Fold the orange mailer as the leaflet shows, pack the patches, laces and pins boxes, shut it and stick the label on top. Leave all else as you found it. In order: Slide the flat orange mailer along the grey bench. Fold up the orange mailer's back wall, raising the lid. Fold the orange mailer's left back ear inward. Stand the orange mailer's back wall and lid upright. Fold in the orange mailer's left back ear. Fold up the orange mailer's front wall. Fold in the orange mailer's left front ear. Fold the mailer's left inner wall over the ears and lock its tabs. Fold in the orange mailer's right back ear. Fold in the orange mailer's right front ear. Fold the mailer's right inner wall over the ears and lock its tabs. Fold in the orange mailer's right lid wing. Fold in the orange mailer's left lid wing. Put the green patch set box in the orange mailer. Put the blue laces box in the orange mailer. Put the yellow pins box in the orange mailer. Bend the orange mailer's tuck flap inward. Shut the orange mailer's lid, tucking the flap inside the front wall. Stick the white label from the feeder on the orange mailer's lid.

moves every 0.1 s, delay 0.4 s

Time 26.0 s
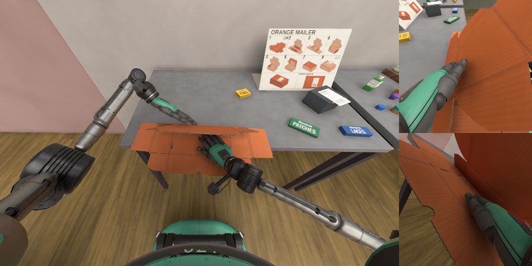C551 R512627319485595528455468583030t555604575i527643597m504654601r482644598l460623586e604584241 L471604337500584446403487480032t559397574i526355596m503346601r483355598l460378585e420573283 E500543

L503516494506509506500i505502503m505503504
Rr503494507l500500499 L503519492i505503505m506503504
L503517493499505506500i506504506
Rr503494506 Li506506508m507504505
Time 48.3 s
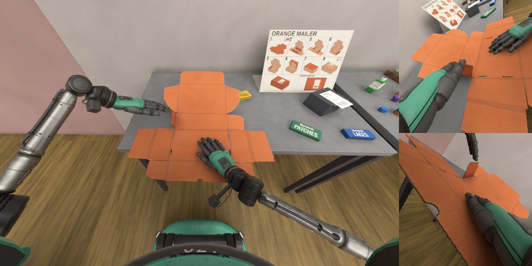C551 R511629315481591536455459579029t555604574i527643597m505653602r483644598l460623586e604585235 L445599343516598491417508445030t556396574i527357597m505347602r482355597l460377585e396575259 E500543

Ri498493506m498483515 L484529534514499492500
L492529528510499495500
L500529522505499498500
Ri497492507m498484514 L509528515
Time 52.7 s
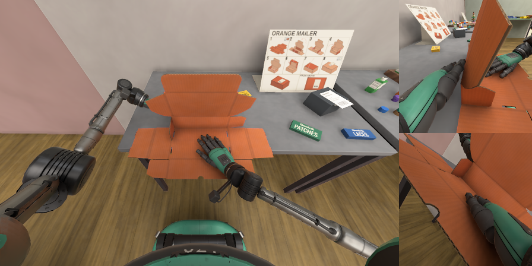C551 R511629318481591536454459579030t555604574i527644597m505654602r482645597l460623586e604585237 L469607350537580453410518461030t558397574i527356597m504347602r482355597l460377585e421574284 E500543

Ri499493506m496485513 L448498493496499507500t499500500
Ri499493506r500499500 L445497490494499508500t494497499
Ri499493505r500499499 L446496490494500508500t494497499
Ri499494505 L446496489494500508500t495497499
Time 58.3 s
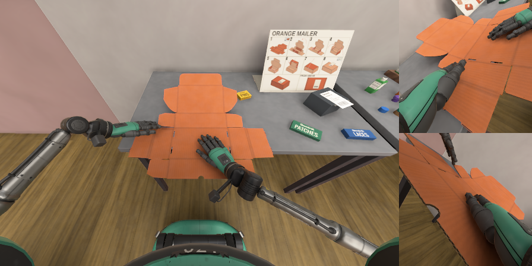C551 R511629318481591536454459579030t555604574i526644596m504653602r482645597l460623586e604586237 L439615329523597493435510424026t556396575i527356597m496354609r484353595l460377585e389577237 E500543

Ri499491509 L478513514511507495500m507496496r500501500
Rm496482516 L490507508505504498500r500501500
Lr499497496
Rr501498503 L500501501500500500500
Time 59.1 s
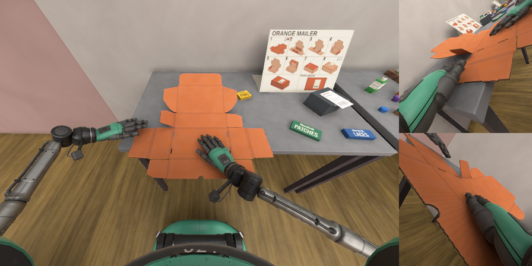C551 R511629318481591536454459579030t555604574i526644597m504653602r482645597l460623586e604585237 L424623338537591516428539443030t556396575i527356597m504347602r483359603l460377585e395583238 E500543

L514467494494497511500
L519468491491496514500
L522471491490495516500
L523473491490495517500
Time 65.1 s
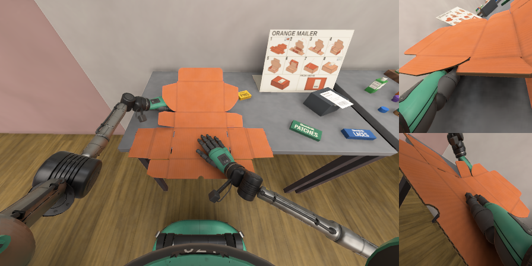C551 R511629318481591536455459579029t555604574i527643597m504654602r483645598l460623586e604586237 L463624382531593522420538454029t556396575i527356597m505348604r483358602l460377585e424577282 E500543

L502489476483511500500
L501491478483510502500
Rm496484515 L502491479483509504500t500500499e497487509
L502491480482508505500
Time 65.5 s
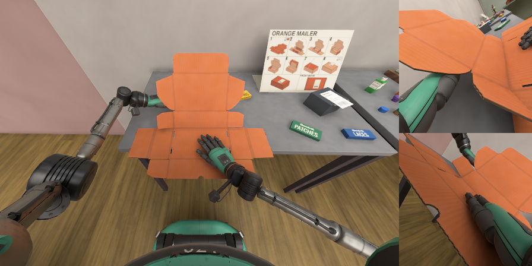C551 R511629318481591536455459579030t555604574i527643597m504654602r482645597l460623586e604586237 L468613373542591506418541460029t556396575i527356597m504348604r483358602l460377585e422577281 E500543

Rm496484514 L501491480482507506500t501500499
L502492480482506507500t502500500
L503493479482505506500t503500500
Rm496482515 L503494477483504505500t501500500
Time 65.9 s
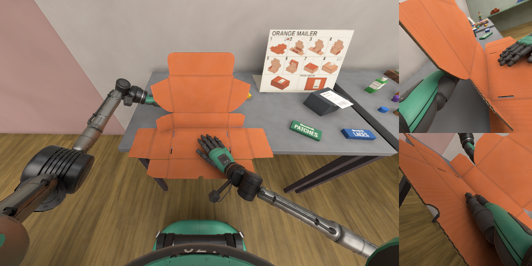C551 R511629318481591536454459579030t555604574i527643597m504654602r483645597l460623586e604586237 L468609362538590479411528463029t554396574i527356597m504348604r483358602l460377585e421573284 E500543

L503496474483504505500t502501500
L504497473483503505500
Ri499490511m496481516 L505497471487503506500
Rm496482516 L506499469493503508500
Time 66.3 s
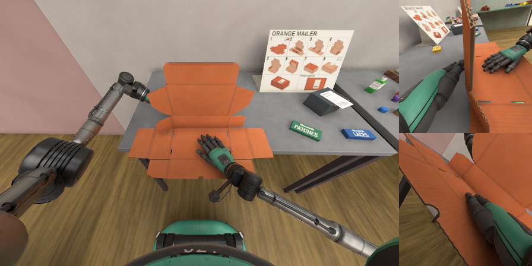C551 R511629318481591536454459579030t555604574i527644597m504654602r482645597l460623586e604586237 L468606353528586457407513465028t554395574i527356597m504348604r483358602l460377585e421569287 E500543

Rt499500500m496482516 L506502470501504510500t506503502i501503503
Ri499488512r500498501 L506505475508506511500t505503503i503503504
Rt500500501m496480517r500498501 L507509481512509511500t505503503i504505505m501500499
Rt501500501i500488512m497480517r500498501 L507511486514511511500t504502501i504505506m502504504
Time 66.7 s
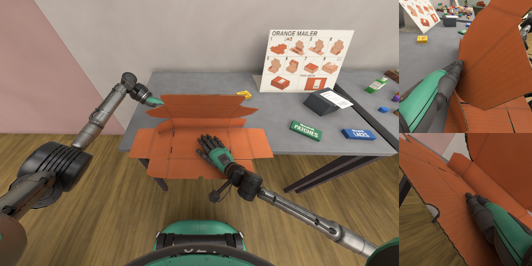C551 R511629318480591537455459579030t555604574i527644596m504653601r482645597l460623586e604586236 L469602340520575437405498468027t551394572i525355595m504348604r483358602l460377585e420571285 E500543

Ri500489511m497482516r500499501l500500499 L504507494516511510500t500500499i503505505m502500499
L503508497515512509500t498499499i503501499m503499497
Rt501500500r499500500 L503511497514513508500i504500498m505498496
Ri500488511r500500501 L504512497512512508500i504500497m505498496
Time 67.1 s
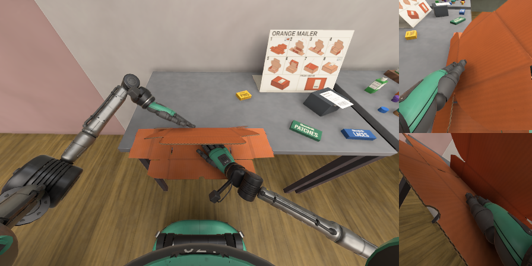C551 R511629318480591537455458579029t555604574i526643597m504653602r482645597l460622586e604585236 L471603332508582444405489470031t556397575i525355596m503347603r483358602l460377585e414575278 E500543

Rt501500500l500500501 L504515495508510507500m506499496
Ri500489510 L504519494503507506500m506502500
Rt501500500i500490509 L503519493i505506505m507501499
Li506505506m507502502
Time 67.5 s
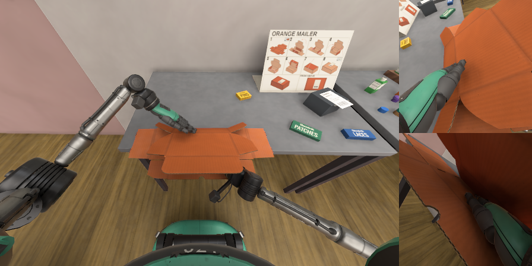C551 R511629318481591536455459579029t556604574i526643597m504653602r482645597l460622585e604586236 L471605332491594466404484479029t556396574i525357598m501347603r483358601l460377585e411575276 E500543

Rt498501500i501491509m498482516l500500499 Lm508503503
Rt497501500 Li507506509m508503505
Rt497501500m498483516 Li507507510m508504506
Rt499500500 Li507508511m509504506r500501500
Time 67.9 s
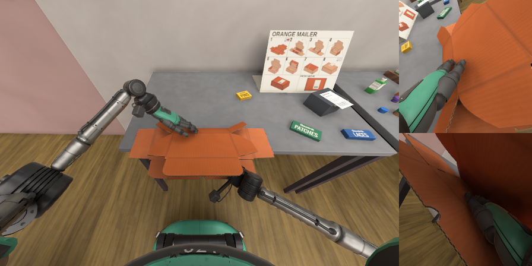C551 R512629318481591537455459579029t557603574i526643597m504653602r482645597l460623586e604586237 L471608332490596474403484480033t555396574i525353590m502344597r483358601l460377585e410576274 E500543

Rt501500500 Li507509511m509505506r500497496
Rl500500501 Li507511512m509505506
Lm509505506
Rm498483516 Li507511512m509505507
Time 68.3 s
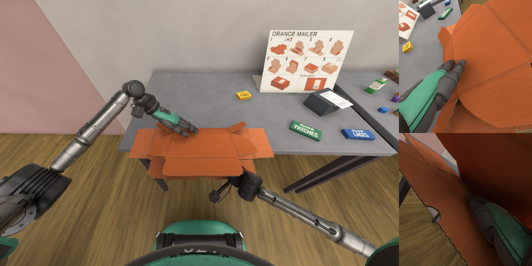C551 R512629318481591536455459579029t555604574i526643597m504653602r482645597l460622585e604586237 L471608331492596474403486480033t555396574i525352590m502344597r483358601l460377585e409577273 E500543

L504514494i507512513
Rm498483515r500498502 Li507512513
Rm498484515 Lm509506506
Ri501490510l500500499 Lm509506506
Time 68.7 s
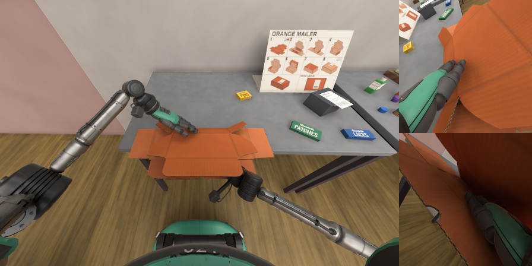C551 R511629318481591536455459579029t556604574i527644597m504654602r482645597l460623585e604586236 L471608332492596474403486479032t555396574i526354592m503345599r483358602l460377585e409577273 E500543

Rm498483515 Li507511513m509506506
Li507512513
Li507511512m509506507
Rm498483515 Li507512512
Rl500500501 Lm509507507
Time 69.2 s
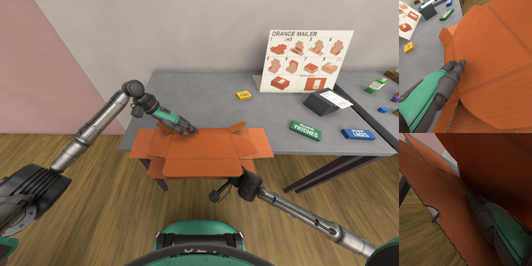C551 R512629318481591536455459579029t556604574i527644597m504654602r482645597l460622586e604586236 L471608332493596474403487479031t555396574i527355594m504345600r483358601l460377585e409577273 E500543

Li506513512
Li506512512
hold
Rr500498502 Li506512512
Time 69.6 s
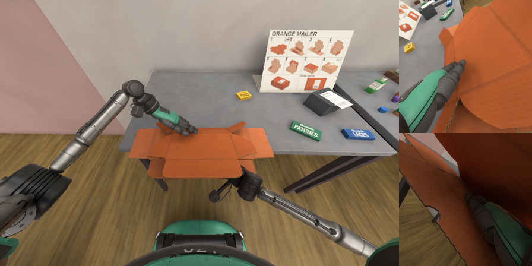C551 R512629318481591536455459579029t556604574i527643597m504653602r482645597l460622585e604586236 L471607332493596474403487479031t555396574i527354595m504346601r483358601l460377585e409577273 E500543

Rl500500499
Ri500490509
Rr500498503
Lr500501500
Ri500490510 Li506513512m508507506r500497496
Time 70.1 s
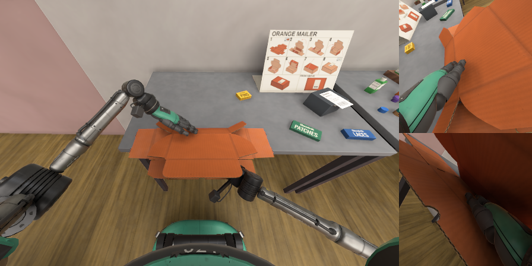C551 R511629318481591536455459579029t556604574i527643597m505653602r483645597l460622586e604586236 L472607332493596474403487479031t555396574i527355595m504346602r483358601l460377585e409577273 E500543

Ri500491510m497484515r500498502
Rr499499501l500500501 Li505514513
hold
Ri500490509r500498502
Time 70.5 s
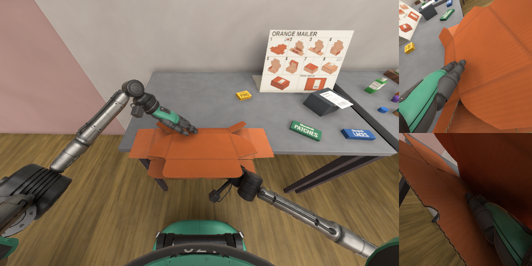C551 R511629318481591536455459579029t556604574i527643597m505653602r483645598l460622585e604586237 L472607332493596474403487479031t555396574i527355595m504346602r483359602l460377585e409577273 E500543

Ri500491509r500498502
Ri500490509 Li505514514
hold
Rl500500499 Li505515514m509506507
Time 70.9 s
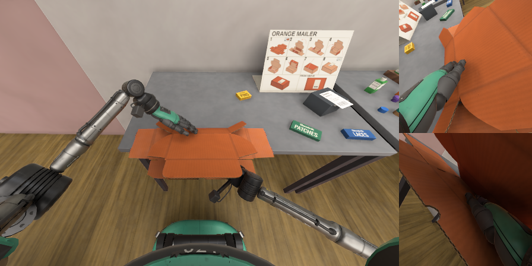C551 R511629318481591536455459579029t556604574i527644597m504654602r482645597l460623586e604586236 L472607332493596474403487479030t555396574i527356595m504347602r483358601l460377585e409577273 E500543

Ri500490510
Lm508507507
hold
Rm497483515
Ri499490510r499498503 Lm509506506
Li505515514
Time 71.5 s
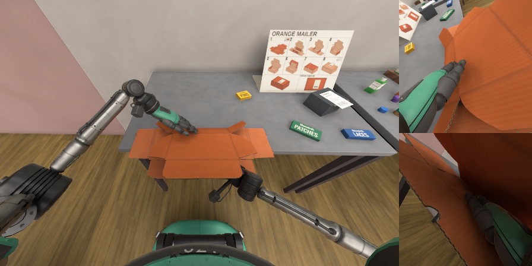C551 R511629318481591536455459579029t556604574i527643597m504653602r483645597l460622585e604586237 L472607332493596474403487479030t555396574i527356596m504347603r483358601l460377585e409577273 E500543

Lm509505506
Rr500496504
Rr500495504 Lm509505505r500501500
Ri500491510m498484514r500497503 Lr499497496
Rr500499501
hold
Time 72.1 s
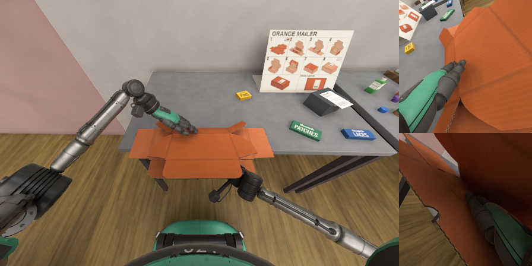C551 R511629318481591536455459579029t556604574i527643597m504653602r482645598l460622585e604586237 L472607332493596474403487479030t555396574i527356596m504347603r483358601l460377585e409577273 E500543

Ri500489510
Ri500489511 Lm509504503r500497496
Ri500490510 Lm509504503
Ri500491509 Lm509504502
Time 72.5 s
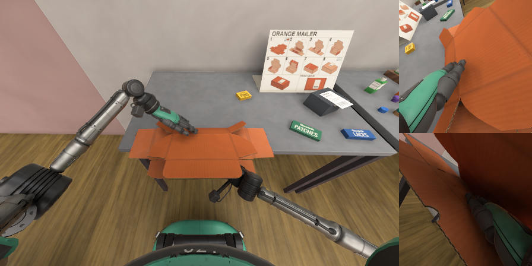C551 R511629318481591536455459579029t556604574i527643597m504653602r482645598l460622585e604586237 L472607332493596474403487478029t555396574i527357597m504348604r483359602l460377585e409577273 E500543

Ri500492508 Lm509504502
Rm498484515 Lm509503501
Lm509502499
Ri500491509m498484515 Lm509501498
Ri500491509m498484515 Lm508500498
Lm506502500
Li506516514m504503501
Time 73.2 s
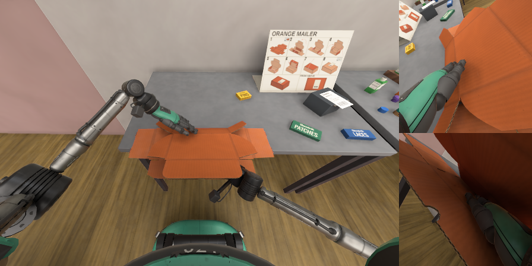C551 R511629318481591536455459579029t556604574i527644597m504653602r482645597l460622585e604586237 L472607332493596475403488478029t555396574i527357597m504348604r483358601l460377585e409577273 E500543

Lm504503502
Ri500490509
Li507517515m503502503
Rr501497503 Lm502502504
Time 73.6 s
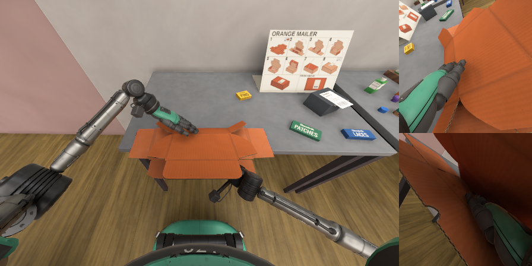C551 R511629318481591536455459579029t556604574i527644597m504654602r482645597l460622585e604586237 L472607332493596474403487479031t555396574i526356596m509346599r483358601l460377585e409577273 E500543

Ri500490510 Lm501503504
Li508517515
Lm500503504
Li508518515m499503505
Rr500497503 Li508518516
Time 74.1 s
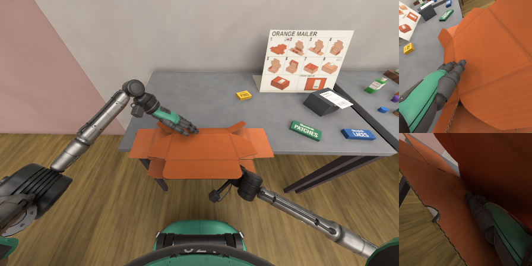C551 R511629318481591536455459579029t556604574i527643596m504653602r483645597l460622585e604586237 L472607332493596474403487480031t555396574i525356596m509346599r483358601l460377585e409577273 E500543

Lm498504505
Li509519516m497504505
Rr500497504 Li509518516m497504506
Ri500490510 Lm497504506
Li510518516m497504505
Rr500497503 Lm497507508
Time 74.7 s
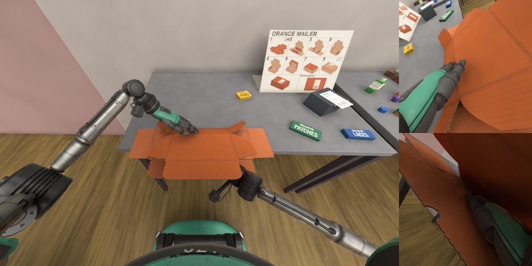C551 R511629318481591536455459579029t556604574i527643597m505653602r483645597l460622585e604586237 L472607332493596474403487480030t555396574i525356596m507346600r483358601l460377585e409577273 E500543

Lm498508508
Ri499490510 Lm498505504
Li511517514m498508508
Lm498503502
Rr499498503 Lm497503502
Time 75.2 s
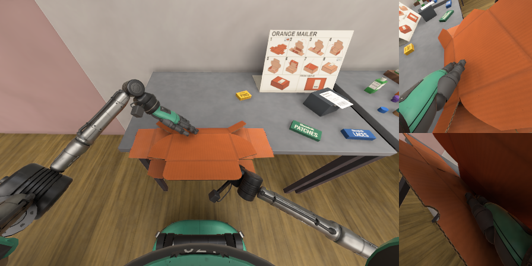C551 R511629318481591536455459579029t556604574i527643597m505653602r483645598l460622585e604586237 L472607332493596474403488480030t555396574i525357597m505346602r483358601l460377585e409577273 E500543

Li512516513m497503501
Li512516512
Rm497484515r500498502 Li512516513m498506504
Lm500505503
Li512517514m501503502
Lm501503503
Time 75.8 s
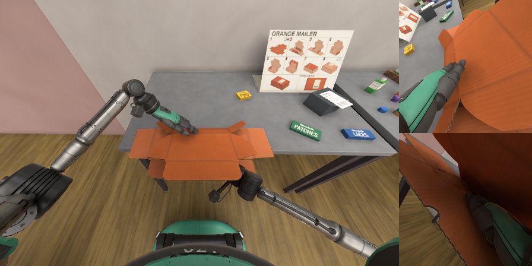C551 R511629318481591536455459579029t556604574i527643597m504653602r482645598l460622585e604586237 L472607332493596474403488480029t555396574i525357597m503347602r483358601l460377585e409577273 E500543

Rr500497503 Lm502503503
Lm502502503
Lm502503504
Ri500491510 Li512518515m502502503
Lm502503504
Lm503504505
Ri500491509 Li511518516r500501500
Ri500491510m498484514 Lr500497496
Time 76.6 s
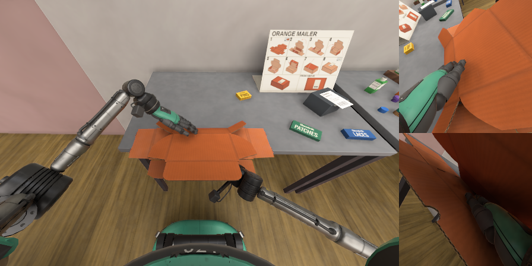C551 R511629318481591536455459579029t556604574i527643597m504653602r482645598l460622585e604586237 L472607332493596474403487479030t555396574i527356596m503348601r483358601l460377585e409577273 E500543

Lm503504505
hold
Ri500491509 Li510517515m503504505
Ri500490510 Li510518515m503503504
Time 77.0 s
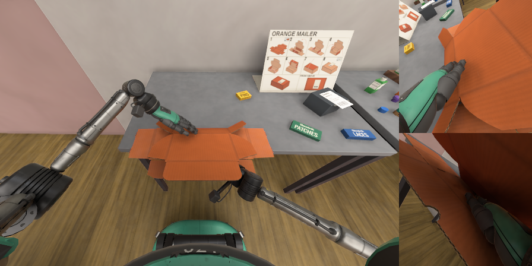C551 R511629318481591536455459579029t556604574i527644597m504653602r482645597l460622585e604586236 L472607332493596474403487479030t555396574i528356596m504347602r483360603l460377585e409577273 E500543

Ri500491509r500498502
Rm498485514
Ri500491508 Li510517514m503503503
Ri500492508 Li509517514
Ri500491508r500498503 Lm503502503
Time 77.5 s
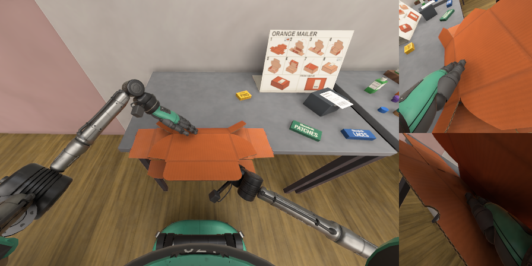C551 R511629318481591536455459579029t556604574i527643597m504653602r482645598l460622585e604586237 L472607332493596474403487479030t555396574i528356597m504347603r483358601l460377585e409577273 E500543

Ri500490509
Lm503502502
Ri500489510r500498502 Lm504506506
Ri500491509r500498503 L498509498493505509500m504503503
Rr500498502 L492500506486501507500m504502502
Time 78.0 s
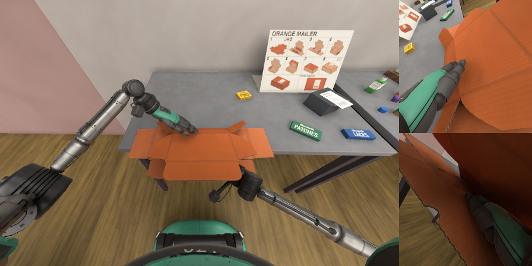C551 R511629318481591536455459579029t556604574i527644596m504653602r482645597l460622585e604586237 L472607332493596474403487479030t555396574i527356596m504347602r483358601l460377585e409577273 E500543

Rr500499501 L487491514482497506500i508517514m503501501
Ri499490510 L484484519482494504500i503514512m501501500r500501500
Rm496484515r499497503 L483481523484492502500i497509507m499498496r499497496
Ri498490510 L483481526486492500500m498496495
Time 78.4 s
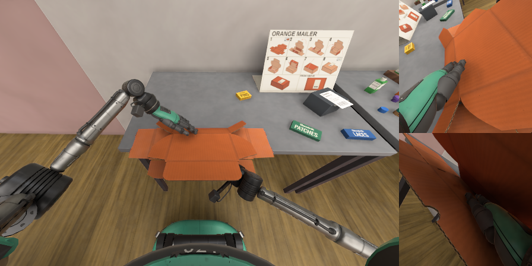C551 R511629318481591536455459579029t556604574i527643596m505653602r482645597l460622585e604586237 L472607332493596472403487479029t555396574i528357597m504348603r483358601l460377585e409577274 E500543

Ri499490511 L482486528489493499500i497498499m497496495
Ri499490511m497484515 L481491529492495499500i497490493m498496495
L476495528495496499500i495487489m499496495r500497496
Ri499490510 L470498524498496499500i494488489
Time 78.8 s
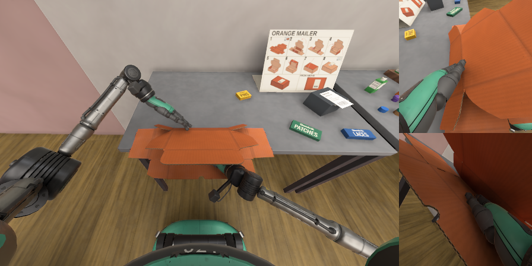C551 R511629318481591536455459579029t556604574i527643596m505654601r483646597l460622585e604586237 L467601336495588452405481475020t555396574i536371610m507351608r483360603l460377585e414571282 E500543

Ri499491509 L460503517502496498500
L451506509506497497500
L445508503509497496500
Ri499490509 L442509500509497496500
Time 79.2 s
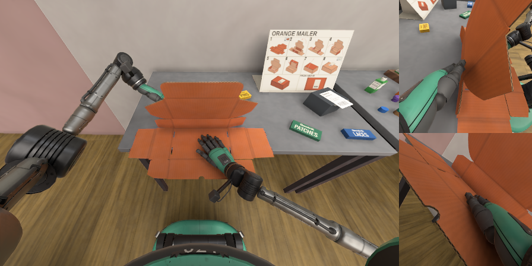C551 R511629318481591536455459579029t556604574i527644597m504653602r482645597l460622585e604586237 L458595347502579439407479469024t555396574i531364604m504350607r482358601l460377585e420562291 E500543

L456508500507498497500
L479505502
Ri499490510 L496503502
hold
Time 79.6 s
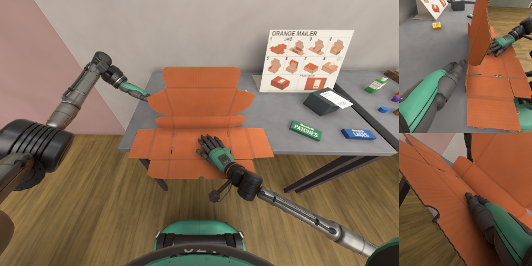C551 R511629318481591536455459579029t556604574i527644597m504653602r482645597l460622585e604586237 L443596351508582443408484464028t555396574i527357597m504350606r483358601l460377585e413559289 E500543

hold
L501506503504500500500e493504494
L503513504512500499500e486512484
L503518503517501499500
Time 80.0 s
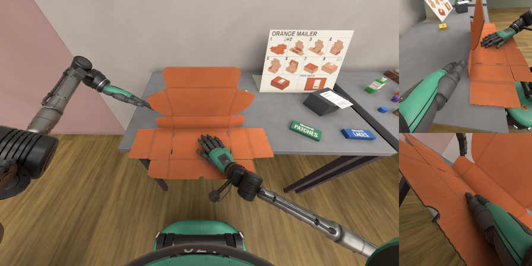C551 R511629318481591536455459579029t556604574i527643597m504653602r482645597l460622585e604586237 L428598351512586451409491460028t555396574i527357597m504350606r483358601l460377585e409559286 E500543

L504518503519501499500
L504519503519500499500
L504519503519500499500
L503520503519501499500
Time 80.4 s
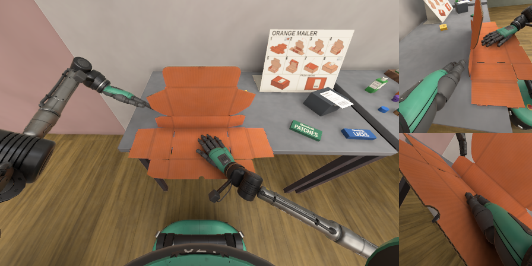C551 R511629318481591536455459579029t556604574i527643597m504653602r482645597l460622585e604586236 L429600351512590457409493460028t555396574i527357597m504350606r483358601l460377585e406561283 E500543

L504520503519501499500
L506519499515500500500
Rr501498503 L509517492509500500500
L507512485502503499500
